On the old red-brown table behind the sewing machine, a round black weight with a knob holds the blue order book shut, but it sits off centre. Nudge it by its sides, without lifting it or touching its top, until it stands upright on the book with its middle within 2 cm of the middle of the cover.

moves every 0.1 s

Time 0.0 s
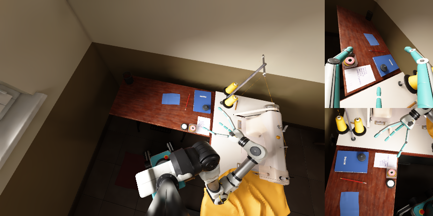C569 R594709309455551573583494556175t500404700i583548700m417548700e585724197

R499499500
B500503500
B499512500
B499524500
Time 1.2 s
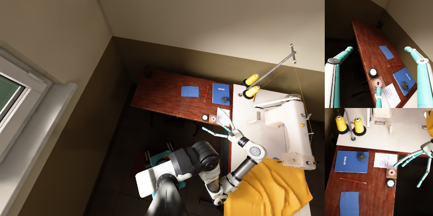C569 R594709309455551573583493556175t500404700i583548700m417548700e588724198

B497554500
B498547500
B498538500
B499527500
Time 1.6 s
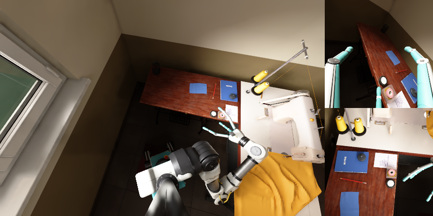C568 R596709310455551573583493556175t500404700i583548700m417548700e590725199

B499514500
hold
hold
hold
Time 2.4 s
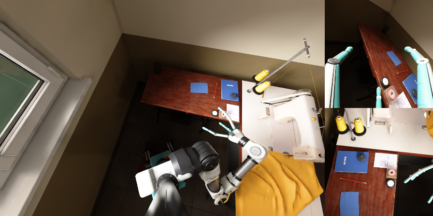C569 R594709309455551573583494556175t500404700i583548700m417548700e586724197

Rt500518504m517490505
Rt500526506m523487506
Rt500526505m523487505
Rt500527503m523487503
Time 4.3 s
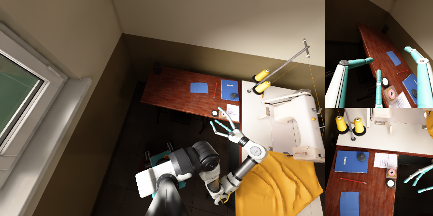C569 R594709309455551573583494556087t500474700i583548700m477514700e586724197

R505500504500501499500
R513501510499501498500
R525502517498502496500
R536502523497504494500
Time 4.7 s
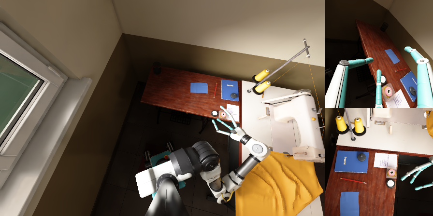C569 R600709313457554573583492555087t500473700i583548700m477514700e590724199

R546503527497505492500
R553504529496506491500
R557506530496506490500
R558508530496507490500
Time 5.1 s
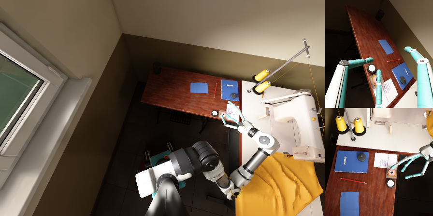C569 R619712322467561572585486550087t500473700i583548700m477514700e603719205

R557511531496507490500
R557512531496507490500
R556515532496507489500e528488527
R554517534496507489500e526489529
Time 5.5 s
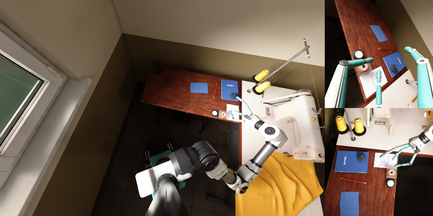C569 R639717333479567571587479545087t500473700i583548700m477514700e614714213

R550520537496507489500e524490531
R546522540496506489500e523490532
R539524543496506490500e521491533
R532525544496506490500e518493534
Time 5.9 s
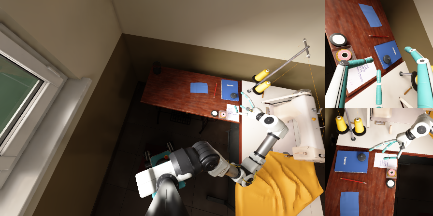C569 R655726346492572569587471540087t500474700i583548700m477514700e621711223

R522524542497505492500
R514521537498504494500
R507516528
R502510519
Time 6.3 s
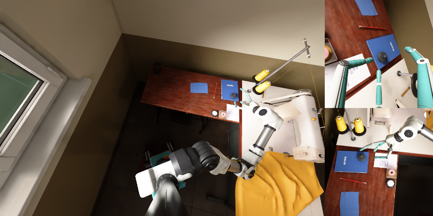C569 R661733358499574567586467538087t500473700i583548700m477514700e625709232

R500505510500501499500
hold
hold
hold
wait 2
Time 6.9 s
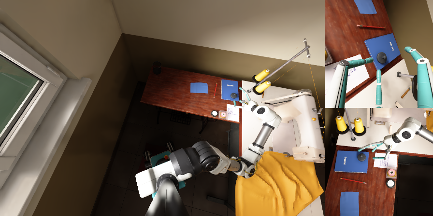C569 R661734360500574567587467537087t500473700i583548700m477514700e626709234

R499498499
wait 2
R501502501
R503508505
R505516510
R506522515
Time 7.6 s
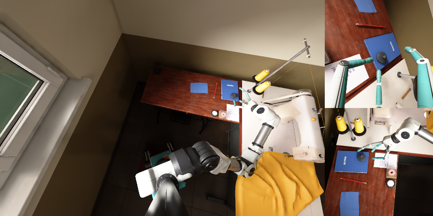C569 R662737361500574567587467537087t500473700i583548700m477514700e626710235

R506524518500501500500
R505522519
R503515519
R501509519e500503520
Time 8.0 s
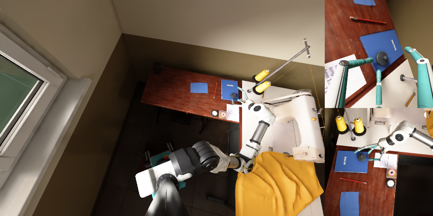C569 R664745368500575567587467537087t500473700i583548700m477514700e626711240

R500504518
R499501516
R497499516
R496498517
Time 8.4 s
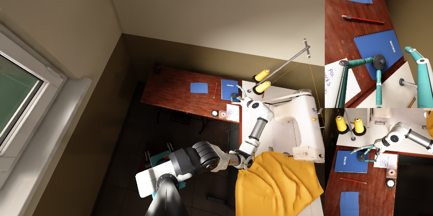C569 R664746373500574567587467537087t500473700i583548700m477514700e626711245

R494498519
R493498521
R493498522m500499499
R493498523
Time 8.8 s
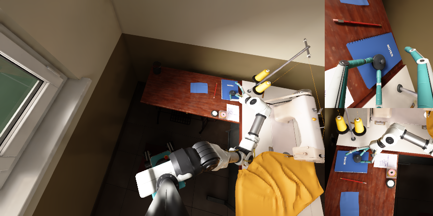C569 R662746381500575567587467537087t500473700i583548700m477514700e627709251

R492498523m501498499e500498523
R493498521m501499500e499499522
R494498517m502499501
R495497511m502500501
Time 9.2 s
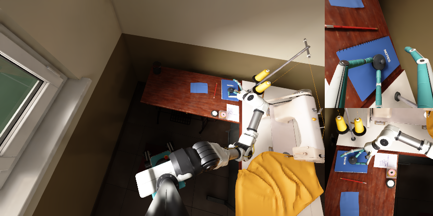C569 R660746388500574567587467537087t500473700i583548700m477513699e628708257

R497496500m502501501
R498492489
R499484479m500501500
R500476474m499500500
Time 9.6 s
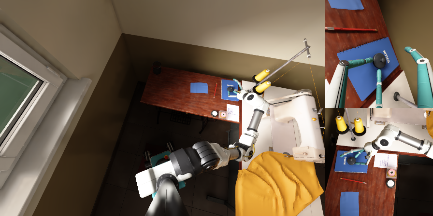C569 R659744387500574567587467537086t500473700i583548700m478514700e628708255

R500473477m499500499
R500475483
R499484490
R499491495m499500500
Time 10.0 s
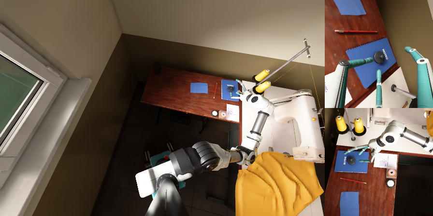C569 R659737381500574567587467537087t500473700i583548700m478514699e629707251

hold
hold
hold
R500495493t500480500i469482502m482510500
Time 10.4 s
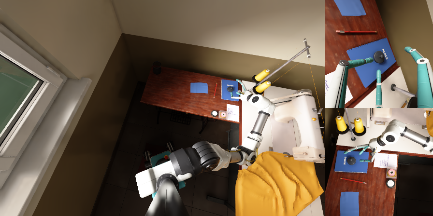C569 R659736380500574567587467537087t500473700i582547700m476514699e629706250

R499490486t500474500i462478500m477513500
R499482473t500474500i475486498m477513500e498502484
R499474463t500481500i499500498m482510500e497503477
R499469456t500483500i512507500m485509500
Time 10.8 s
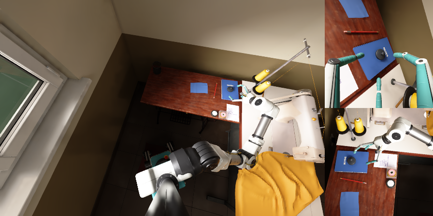C569 R659730372501574567587467536109t500439700i553531700m448530700e629707245

R499467456t500483500i514508500m485509500
R499472463t500483500i515508500m485509500
R499479473t500484500i515508500m485508500
R499487484t500484500i515508500m485508500
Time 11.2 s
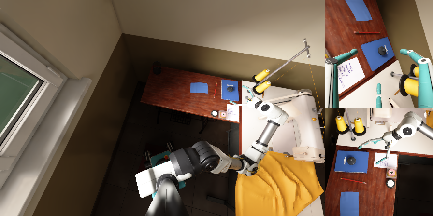C569 R659722360501574567587467536155t500416700i573542700m428542700e628706237

Rt500485499i513508499m486508499
hold
Rt500496500m497502500
hold
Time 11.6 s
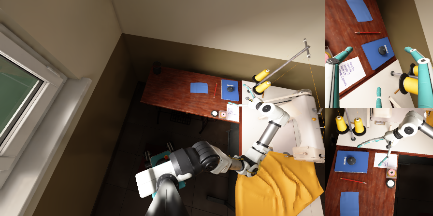C569 R659721359500574567587467537175t500404699i583548699m416548699e628706236

hold
hold
hold
hold
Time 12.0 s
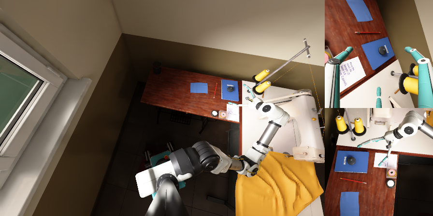C569 R659721359500574567587467537175t500404700i583548699m417548700e628706236

hold
hold
hold
hold
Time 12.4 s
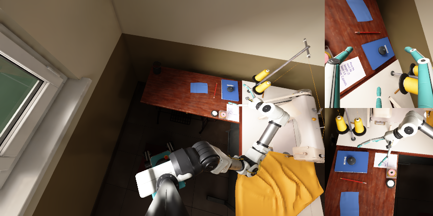C569 R659721359500574567587467537175t500404700i583548699m417548700e628706236

done
